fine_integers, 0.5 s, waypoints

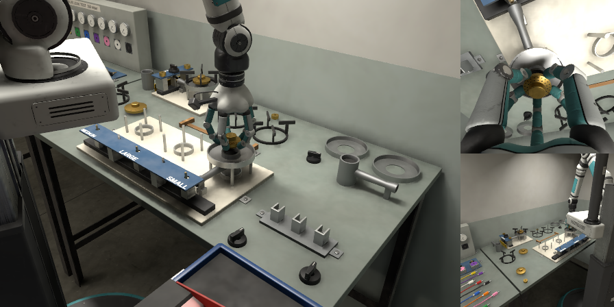R 439 -1 104, -1 0 -100, 74 68 0, 45, tips 0 -30 146, 29 -9 146, 18 25 146, -18 25 146, -29 -9 146. Base. Camera 71 -805 589, 36 78 -51, 91 -41 0
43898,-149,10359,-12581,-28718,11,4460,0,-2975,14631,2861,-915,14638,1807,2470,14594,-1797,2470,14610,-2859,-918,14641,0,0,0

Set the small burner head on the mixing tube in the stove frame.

43896,-212,9346,-12487,-28828,1,3003,0,-1972,14224,1307,-436,13964,945,1296,14022,-923,1232,13967,-1357,-585,14032,-28,-2,-1
